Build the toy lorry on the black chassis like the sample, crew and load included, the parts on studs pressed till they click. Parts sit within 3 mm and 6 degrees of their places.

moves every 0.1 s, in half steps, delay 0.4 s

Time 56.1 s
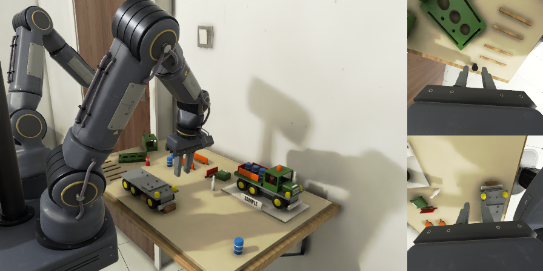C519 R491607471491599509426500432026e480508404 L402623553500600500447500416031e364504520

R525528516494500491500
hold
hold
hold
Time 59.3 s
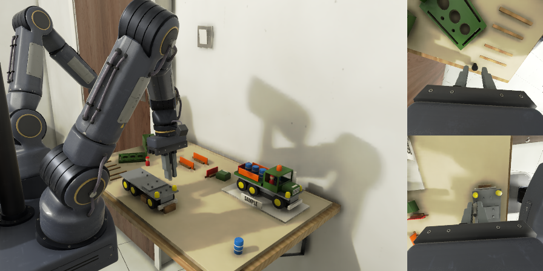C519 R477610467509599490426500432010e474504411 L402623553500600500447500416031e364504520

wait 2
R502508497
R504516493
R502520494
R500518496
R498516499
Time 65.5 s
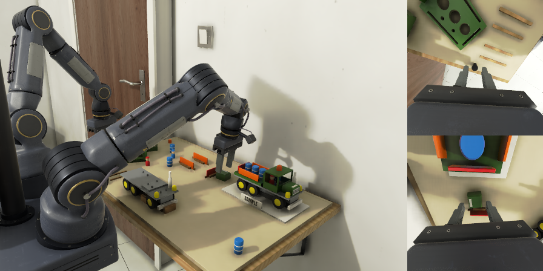C519 R519625511489599509436500423050e500538437 L402623553500600500447500416031e364504520

R500498500501500498460
R501498498501500498490
R499498497500500500490
R499496497500500500490
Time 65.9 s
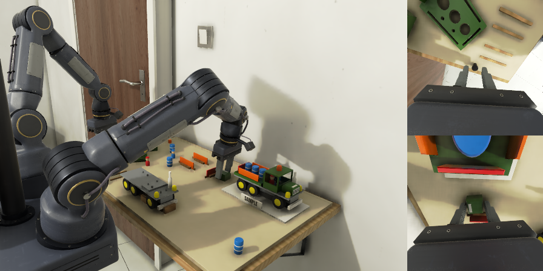C519 R519629511489599509436500423035e501540438 L402623553500600500447500416031e364504520

R497480498500502500500
R493456493500506500500
R475422472500526500500
R454394449500548500500
R430384424500572500500
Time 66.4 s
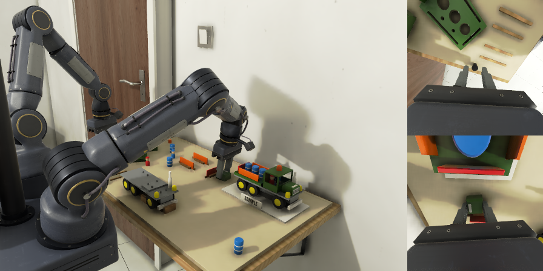C519 R519628511489599509436500423035e500539437 L402623553500600500447500416031e364504520

R415396410500586500500
R410432403499592502500
R410464400499594502500
R410488400499596502500
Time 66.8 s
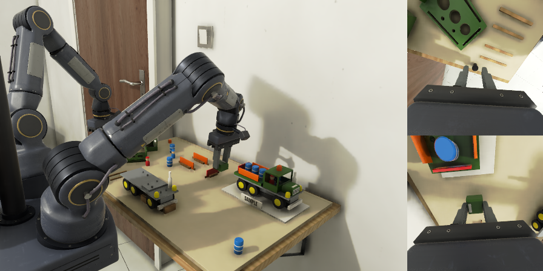C519 R513612504492599512419501441035e492521426 L402623553500600500446500416031e364504520

R410496400500596500500
R411500401499594502500
R415500403501590503500
R435500423499570502500
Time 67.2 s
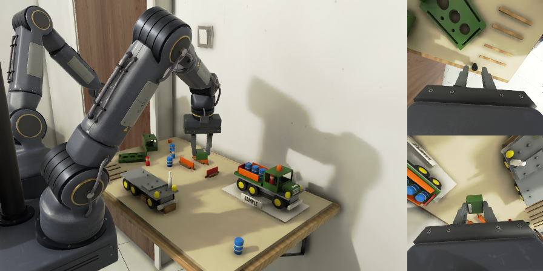C519 R493599482502599514401501511035e473503407 L402623553500600500447500415031e364504520

R455502448500548500500
R477522473499526502500
R492540490
R498550499
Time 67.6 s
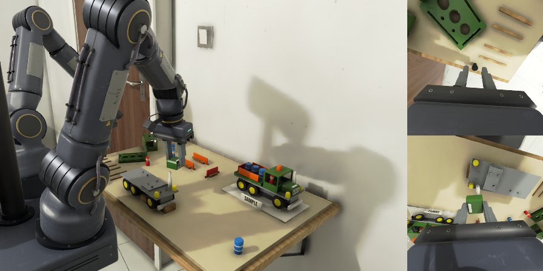C519 R478599465509599512421500562035e459498392 L402623553500600500447500416031e364504520

R498544499
R498528499
hold
hold
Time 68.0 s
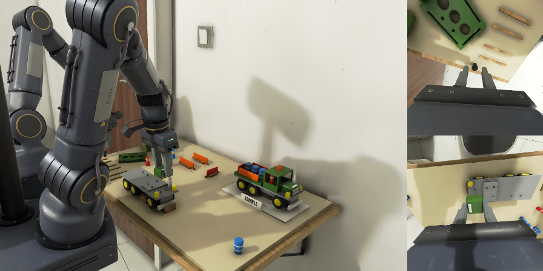C519 R474605460510599509432500574035e460498394 L402623553500600500447500416031e364504520

hold
hold
hold
hold
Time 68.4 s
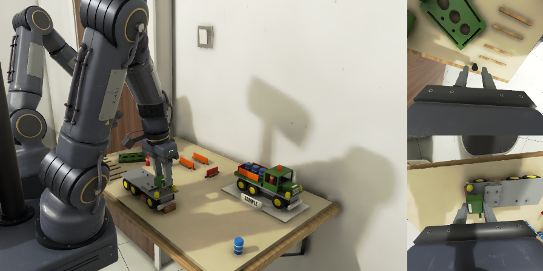C519 R474610460510599509432500574035e461499397 L402623553500600500447500416031e364504520

R498508499500502500500
R498516499
R498520499500502500500
R498518499
R498516499
R499514497
R499506497
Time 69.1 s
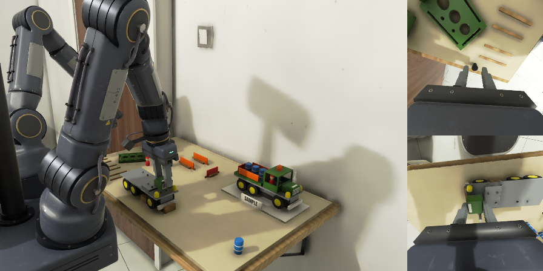C519 R474613460510599509433500574035e463499400 L402623553500600500447500416031e364504520

hold
hold
R498510499e512504508
R499518497
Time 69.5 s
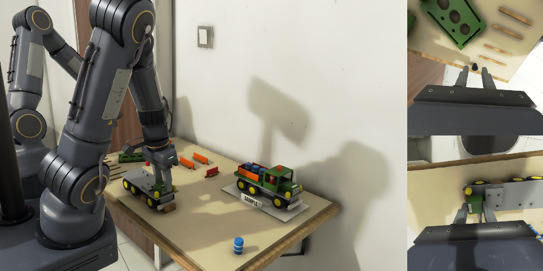C519 R474615460510599509433500574035e464499402 L402623553500600500447500416031e364504520

R498524496
R498528496
R498528496
hold
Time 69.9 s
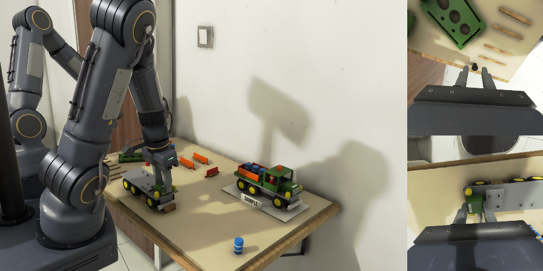C519 R474616460511599509433500574035e465500402 L402623553500600500446500416031e364504520

hold
R498518496 L500512500
R498510496 L499524502
R499504497 L497532501
R499498497499500502510 L500528500500500500469
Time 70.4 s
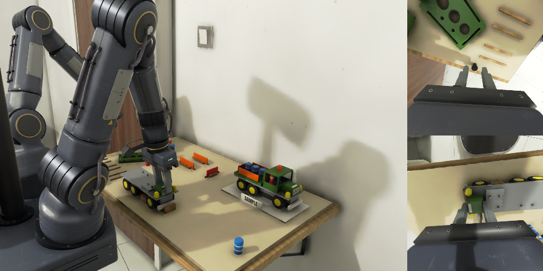C519 R474616460511599510433500574035e465500402 L402623553500600500447500416031e364504520

L499516497
R499498497500500500500
hold
R498498499
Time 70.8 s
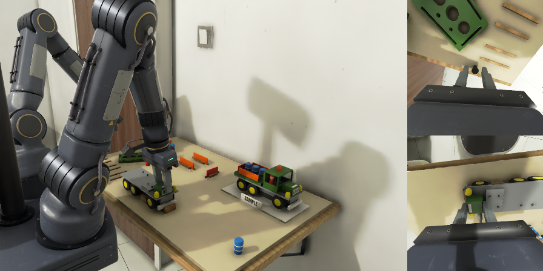C519 R474616460510599509433500574035e465500402 L402629554500600500446500416031e367507524

hold
R498496499
R499476497 L504490493
R499456497 L512476481
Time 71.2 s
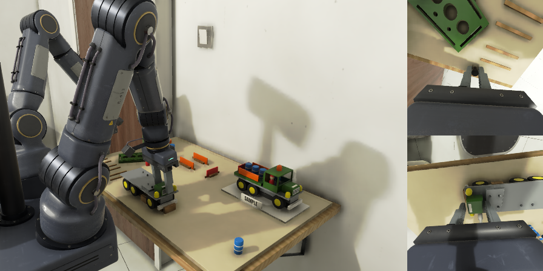C519 R473616460510599509433500574045e465500402 L402629553500600500446500416015e367507524

R502446497500498500500 L530456453
R509454489500492500491 L550440425
R530472467499476502500 L563434405
R554490444496460502500 L567434398
R573498426495446504500 L570446397
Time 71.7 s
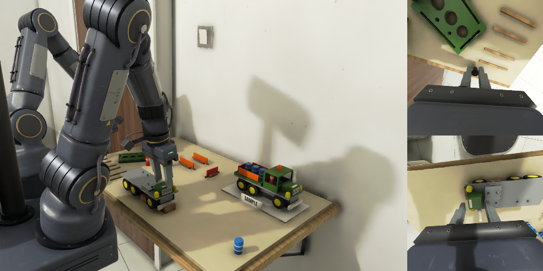C519 R474607460510599509432500574045e461499396 L406623547500600500447500415015e366505520

R583500418493436503500 L567462398
R587500411494430501500 L567480398
R590500408493428500500 L567492398
R593502405493428500500 L571498396
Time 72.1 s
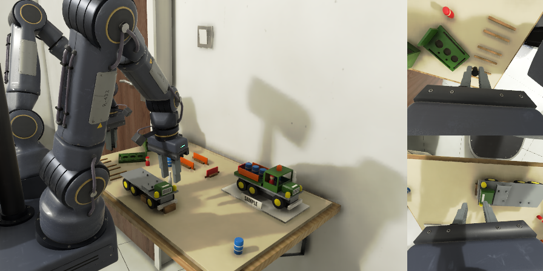C519 R486605448505599509414499550036e457499387 L421611527500600500446500416015e364500511

R594508404491426499500 L572500394
R592532407492428497500 L571500396
R591558409492430497500 L569500395
R572566427492442497500 L569500395e579508458
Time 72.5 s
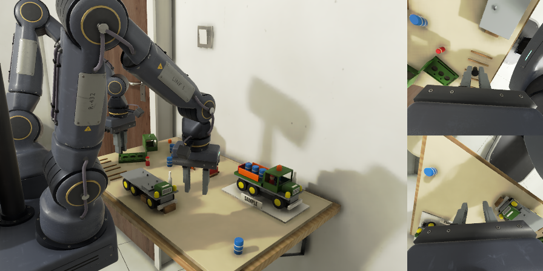C519 R502605432500600507400500509036e457499385 L433609508500600500447500415015e374500509

R549556448495458497500 L572500394
R526534474498476496500 L569498395
L566498400
R500500500 L550500421
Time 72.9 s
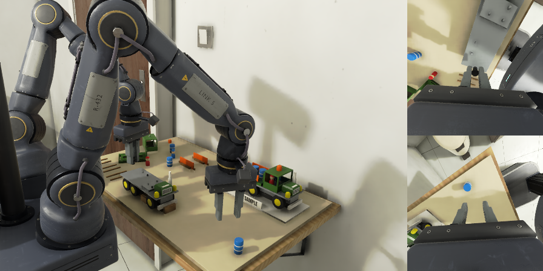C519 R521615414498600502407499463036e469503390 L448610487499600500447500415015e390501503

L535500444
L517498473
hold
hold
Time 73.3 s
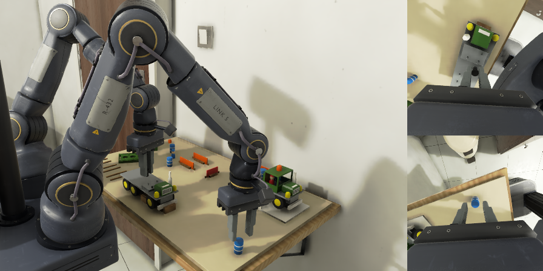C519 R524619410500600501411500454036e473504391 L463610465499600500447500416015e405505493

L497500501
R497498501
hold
R496498502
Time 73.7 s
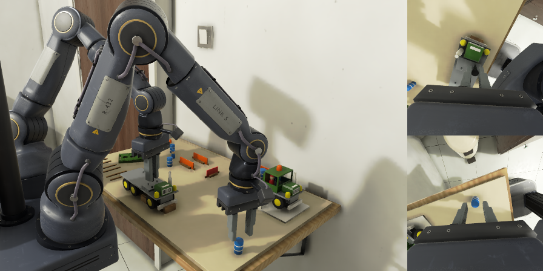C519 R524619410500600500411500454036e473504391 L464610463500600500447500415015e407505491

L495500504
R496498502
hold
hold
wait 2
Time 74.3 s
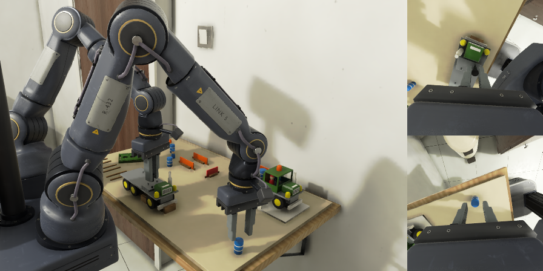C519 R524619411500600500411500454036e473504391 L464610464500600500447500416015e407505492

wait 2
L498506499
L498514499
L498520499
L497518501
L497516501
L497512501
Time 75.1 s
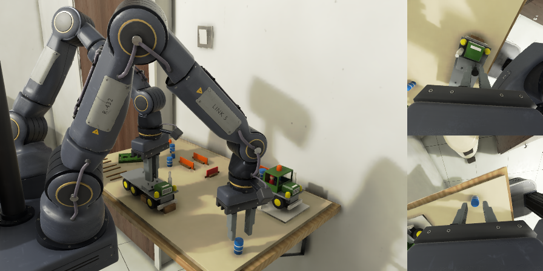C519 R524619411500600500411500454036e473504391 L464611463500600500446500416015e408506491

L498506499
L498502499
hold
hold
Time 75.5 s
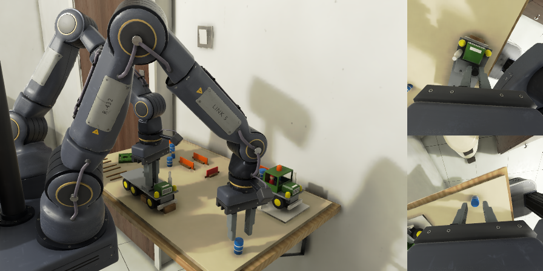C519 R524619411500600500411500454036e473504391 L464615463500600500446500416015e410507491

L497510501
L496518502
L494526501
L494530501502500501500
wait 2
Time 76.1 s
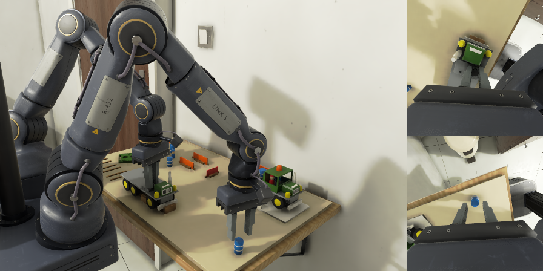C519 R524619411500600501411500454036e473504391 L464615463500600500446500416015e410507491

L494520501
L496510502
L497504501
L497500501500500500510
R497496501 L497498501
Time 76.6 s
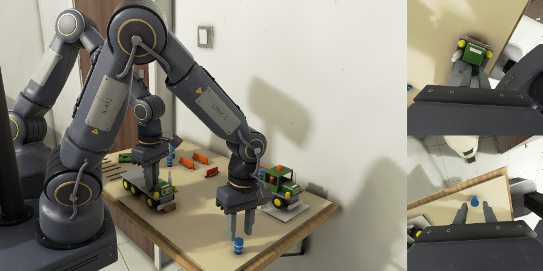C519 R524619411500600501411500454036e473504391 L464615463501600501447501415015e410507490

hold
hold
hold
hold
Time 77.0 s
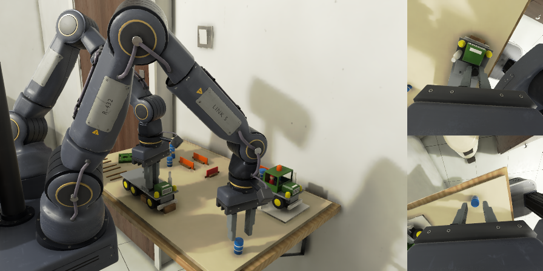C519 R524619411500600500411500454036e473505391 L464615463500600500447500415015e410507491

L497496501
L497476501
L496456502500502500500
L495446516
L490454539500504500505
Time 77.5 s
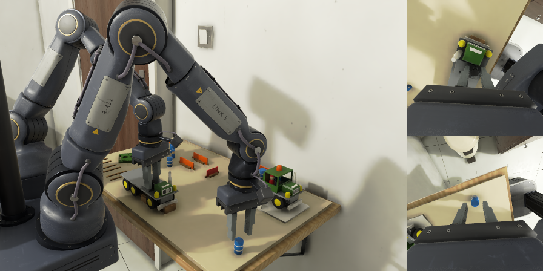C519 R524619411500600500411500454036e472504391 L464615464500600500447500415025e410507491

L482472574500508500500
L476490605500512500500
L473500625500512500500
L471502628500514500500
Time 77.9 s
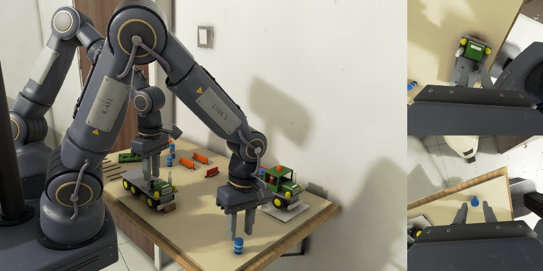C519 R524619411500600501411500454036e472504391 L464607466500600501446501416025e404504494

L470504630500514500500
L470510630500514500500
L470524630500514500500
L470540630502514501500
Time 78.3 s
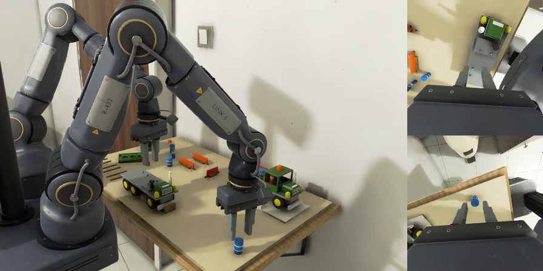C519 R524619411500600501411500454036e472504391 L459605491500600500438500422030e394503505

L472552622502512501500
L476554608501512498500
L483542572501508498500
L491528537
